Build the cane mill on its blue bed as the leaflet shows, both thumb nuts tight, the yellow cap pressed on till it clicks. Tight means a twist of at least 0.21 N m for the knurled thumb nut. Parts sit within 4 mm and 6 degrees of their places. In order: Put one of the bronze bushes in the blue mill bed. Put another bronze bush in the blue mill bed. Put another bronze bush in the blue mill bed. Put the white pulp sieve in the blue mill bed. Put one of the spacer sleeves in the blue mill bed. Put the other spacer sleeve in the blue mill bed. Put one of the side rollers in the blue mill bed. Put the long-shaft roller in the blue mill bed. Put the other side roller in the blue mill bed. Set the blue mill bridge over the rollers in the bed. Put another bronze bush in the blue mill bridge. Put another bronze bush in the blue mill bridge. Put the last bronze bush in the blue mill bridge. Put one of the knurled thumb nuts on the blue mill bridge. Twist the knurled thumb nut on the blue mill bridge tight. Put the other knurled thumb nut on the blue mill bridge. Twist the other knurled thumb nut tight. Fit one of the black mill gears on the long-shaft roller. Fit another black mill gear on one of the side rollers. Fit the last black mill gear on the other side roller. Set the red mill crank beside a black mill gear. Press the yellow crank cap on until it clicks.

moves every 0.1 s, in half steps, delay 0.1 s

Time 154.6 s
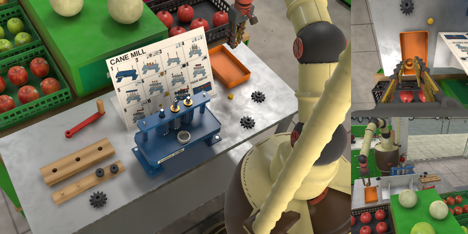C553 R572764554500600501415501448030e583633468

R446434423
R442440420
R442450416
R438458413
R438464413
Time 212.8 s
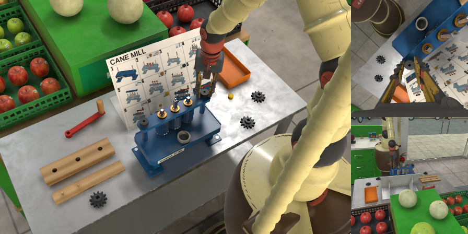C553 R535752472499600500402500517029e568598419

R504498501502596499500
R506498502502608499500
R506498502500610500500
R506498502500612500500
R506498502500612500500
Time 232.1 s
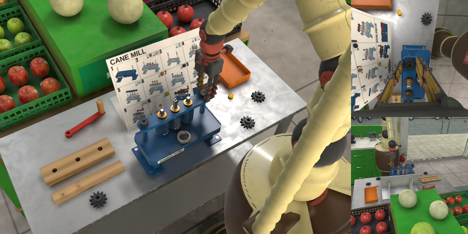C553 R535752472500600500567500426039e568599420

R502498499499384502500
R502496499499384502500
R502496499500390500486
R502496499500428500500
R502498499500470500500
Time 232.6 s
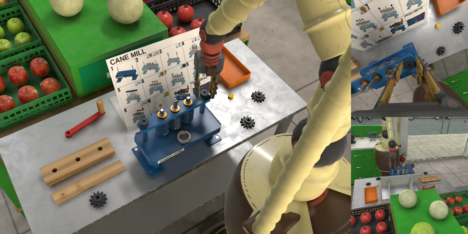C553 R535753472500600500598500521039e568599420

R504498501500492500500
hold
R502496499
hold
hold
hold
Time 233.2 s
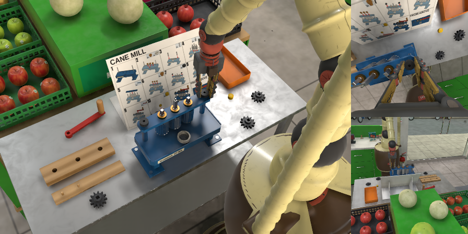C553 R535753472500600500596500527030e568599420

R504496499500546500500
R504496499500590500500
R502496499500606500500
R502496499500608500500
R502496499500610500500
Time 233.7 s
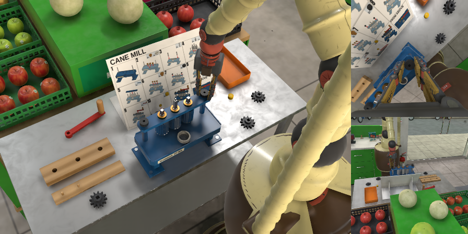C553 R535753472500600500594500465029e568599420

R502496499500610500500
R502496499500608500500
R502496501500608500500
R502496501500608500500
R502496501500608500500
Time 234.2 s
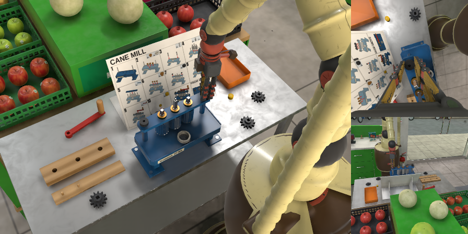C553 R535753472500600500519500402029e568599420

R502496501500608500500
R502496501500608500500
R502496501502610501500
R501496502502610501500
R501496502500608500500
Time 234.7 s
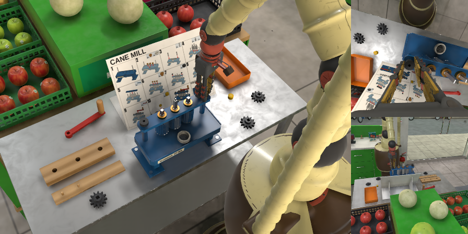C553 R535753472500600500427500432029e568599420

R501496502500608500500
R501496502502608501500
R503496503502608501500
R503496503500608500500
R503496503500610500500
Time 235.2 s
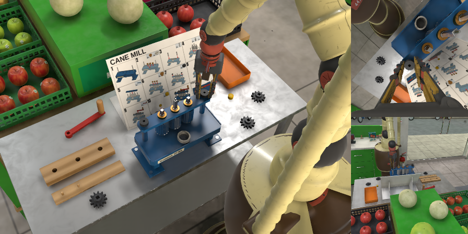C553 R535753472500600500404500527029e568599420

R503496503501610498500
R503496503501608498500
R504496501502608499500
R504496501502608501500
R506496502500608500500
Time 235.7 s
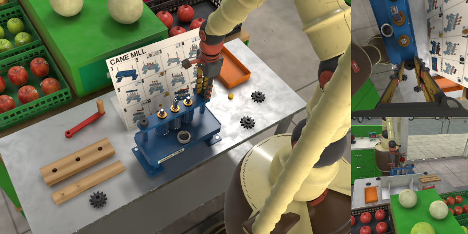C553 R535753472500600500472500596029e567599420

R506496502500608500500
R504496501501608498500
R504496499501602498510
R504496499500568500509
R504496499500530500500
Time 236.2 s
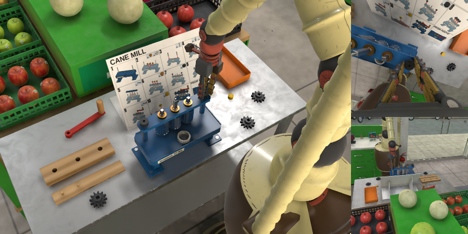C553 R535753472500600500563500578029e568599420

hold
hold
hold
hold
hold
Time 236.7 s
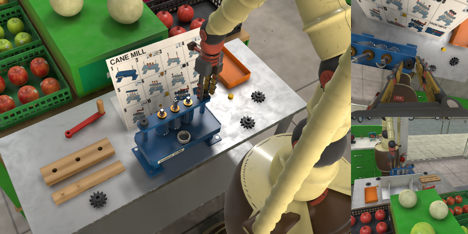C553 R535753472500600500568500573039e568599420

hold
R502496499500452500500
R502496499502402501500
R502496499502384501500
R504498499500382500500
R504498501498382499500
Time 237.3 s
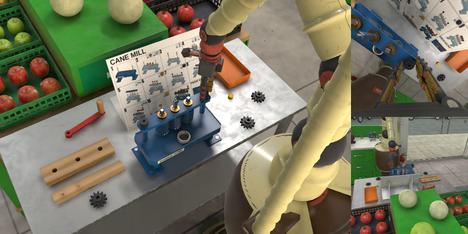C553 R535753472500600501517499598039e568599420

R502498501500382500500
R502496499500382500500
R503496497500382500500
R502496499500382500500
R502498501500384500500
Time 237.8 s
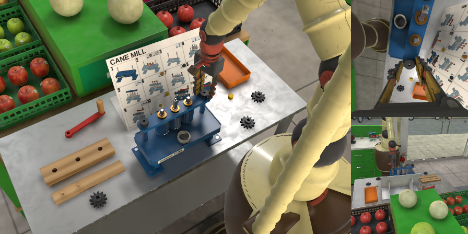C553 R535753472500600500419500559039e568599420

R502498501500384500500
R502498499500382500500
R504496499500382500500
R504496499500382500500
R502496499500382500500
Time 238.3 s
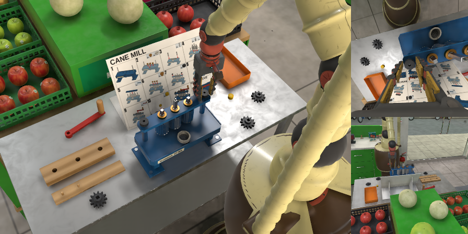C553 R535753472500600501411500455039e568599420

R502498499500382500500
R502498501500382500500
R502498501500382500500
R502496499500382500500
R502496499500382500500
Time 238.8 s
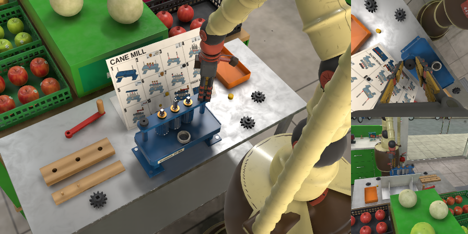C553 R535753472500600500501500400039e568599420

R502496499500382500500
R502498499500382500500
R502498501500382500500
R502498501500390500461
R502496499500428500500
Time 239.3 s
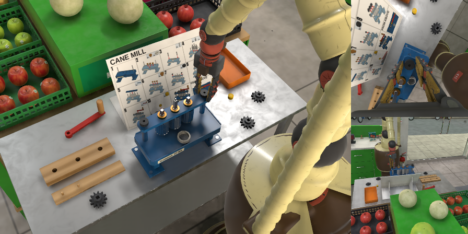C553 R535753472500600500584500446039e567599420

R502496499499470502500
R502496499499492502500
hold
hold
hold
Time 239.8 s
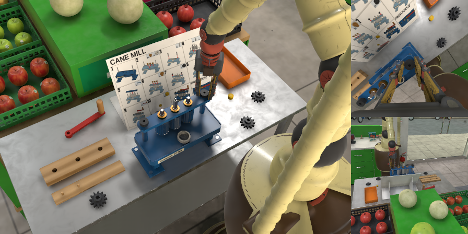C553 R535753472500600500599500488031e568599420

hold
hold
R502498499500544500500
R502498499500588500500
R502498499501606498500
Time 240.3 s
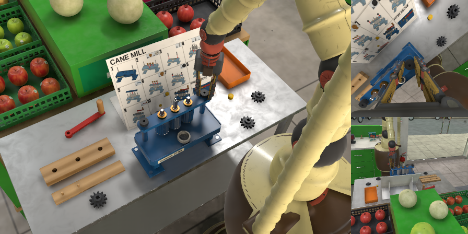C553 R535753472500600500599500485029e568599420

R502498499501606498500
R502498499500606500500
R502498499499606502500
R502498501499606502500
R502498501500606500500
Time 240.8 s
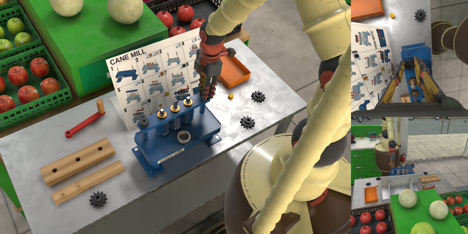C553 R535753472500600500533500406029e568599420

R502498501500606500500
R502498501500606500500
R502498501500608500500
R502498501502608501500
R502498501502606501500
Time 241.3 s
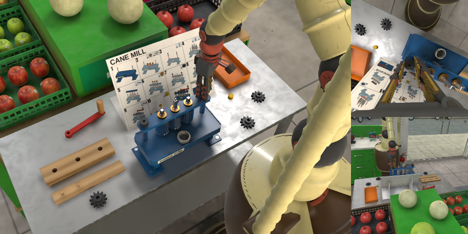C553 R535753472501600500438500421029e567599420

R502498501502606501500
R502498501502606501500
R502498501502606501500
R501498502502606501500
R501498502500606500500
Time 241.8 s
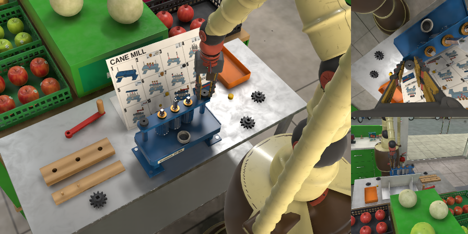C553 R535753472500600500400500509029e567599420

R503498503500606500500
R503498503502606501500
R503498503502606501500
R504498501502602501500
R504498501502580501500
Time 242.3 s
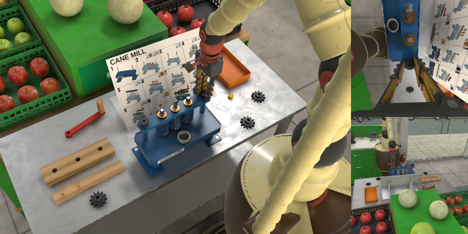C553 R535753472500600500445500583029e567599420

R504498501502556501500
R504498501502544501500
R504498501502542499500
R504498501501544498500
R503498503500540500500
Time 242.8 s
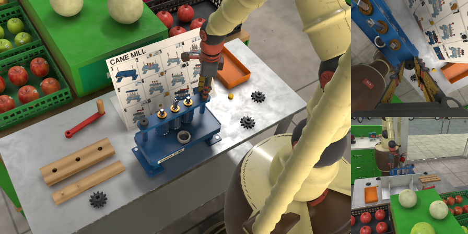C553 R535753472500600500507500600029e568599420

R503496503502526501500
hold
hold
R503496503500502500500
hold
R502498499500500500500
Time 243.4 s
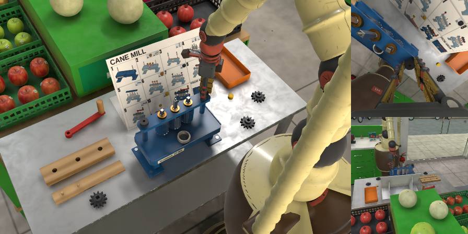C553 R535753472500600500526500597029e567599420

hold
hold
hold
R504498499500500500515
hold
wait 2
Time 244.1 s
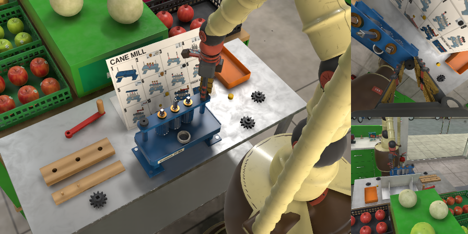C553 R535753472500600500526500597029e567599420

R502496501
hold
hold
hold
R506464500
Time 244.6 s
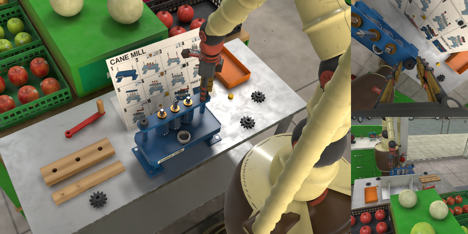C553 R535753472500600500526500597044e567599420

R514432502
R536436505500488500500
R561464504500476500500
R581496508500468500500
R593524509498464499500
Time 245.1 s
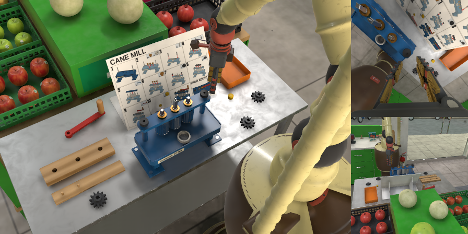C553 R544742473500600501514499599044e575593413

R593544511500464500500
R588556507501466498500
R580568505501470498500
R574580505501472498500
R568588504501474498500
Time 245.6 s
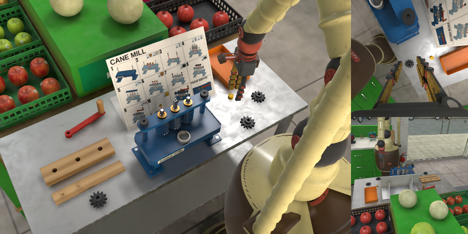C553 R567757476499600499483500599044e581598422

R564592502502476499500
R561590504502476499500
R556586502502478499500
R539572501502484499500
R523558499502492499500
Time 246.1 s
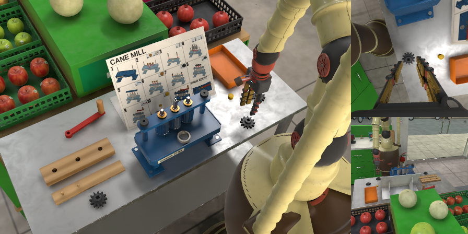C553 R583781477499600499462500593044e587613440

R511548497
R504542495
R501524498
R501506498
R501498498
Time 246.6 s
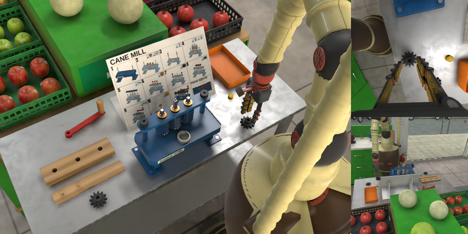C553 R585792478500600500460500592044e588623448

hold
hold
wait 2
R497498497
hold
hold
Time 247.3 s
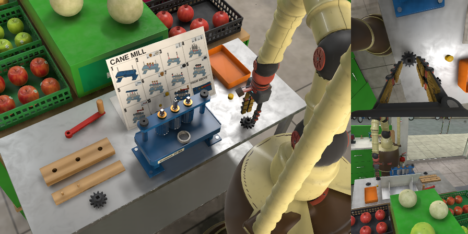C553 R585792477500600500460500592044e588623448

hold
R499512496500498500500
R499526496
R499532496
R499526498
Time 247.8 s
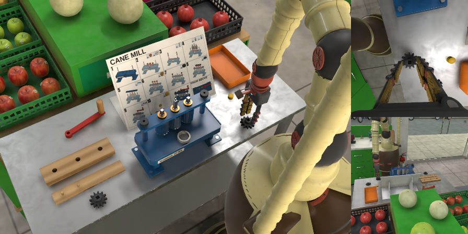C553 R585795477500600500460500592044e587626450

R499514498
hold
hold
R501496498500500500460
R501496498500500500460
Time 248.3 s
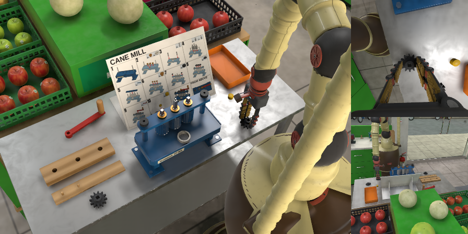C553 R584800477500600500460500592044e587629452

R501498498500500500460
hold
R501496498500500500460
hold
hold
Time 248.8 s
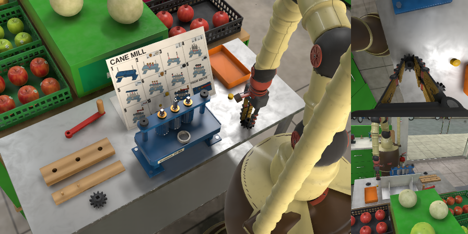C553 R585800477500600500460500591027e587629452

hold
hold
hold
R497472497
R495446494500498500500
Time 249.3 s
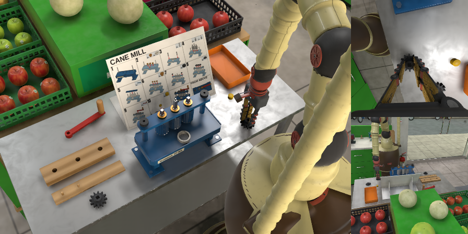C553 R585799477500600500460500591026e587629452

R489432488500494500500
R481428480500486500500
R465424471500474500500
R453420461500464500500
R447420455498460499500
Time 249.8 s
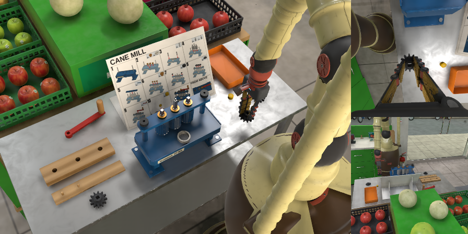C553 R579781472500600501447499585026e585615440

R443420454498458501500
R439422459498458501500
R439422461498458501500
R436424464498456501500
R433424467499454502500
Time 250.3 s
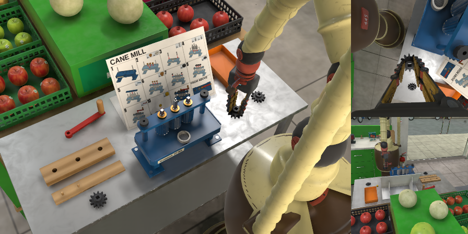C553 R563760461501600501419500558026e579599419

R431424473499454502500
R428426476498452501500
R427428480498450501500
R424430483498450501500
R420434489498450501500
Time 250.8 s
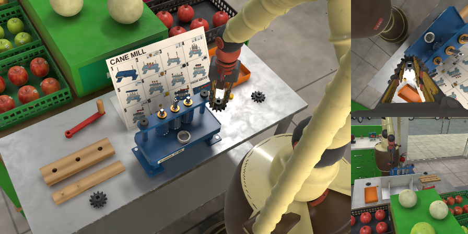C553 R545743454501600501402500521026e578589402

R414440493499448502500
R408454500499446502500
R404470507498444501500
R407488512498446501500
R417502513499452502500
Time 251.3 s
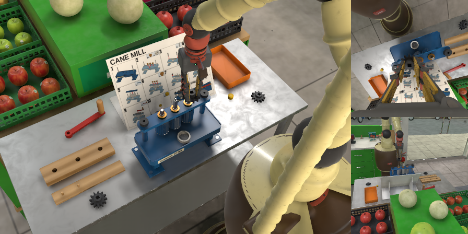C553 R519730453501600500405501468026e573588399

R446514507499468502500
R476518503501484502500
R496512501501494504500
hold
hold
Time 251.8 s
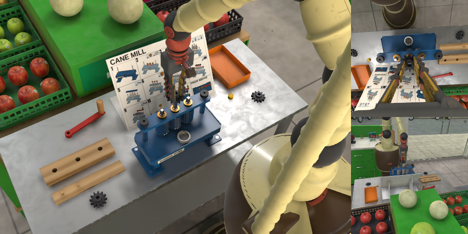C553 R509734455500600500414500449026e564591404

R502498501
hold
hold
hold
hold
hold
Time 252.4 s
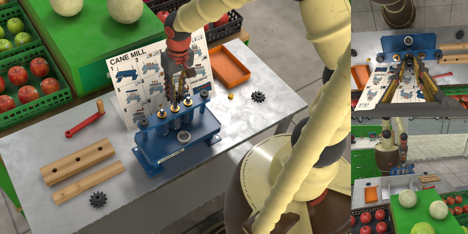C553 R508734455500600500414500449026e564591404

hold
R504494499
R506494500
hold
hold
hold
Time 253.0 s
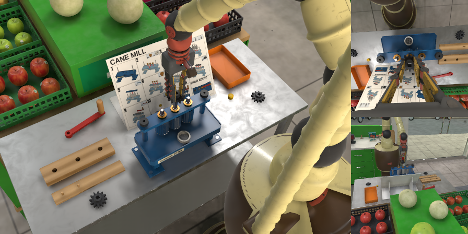C553 R509734455500600500414500449026e564591404

R502498499
R502498499500498500500
R505500497
R505504497
R504506499
R502506501
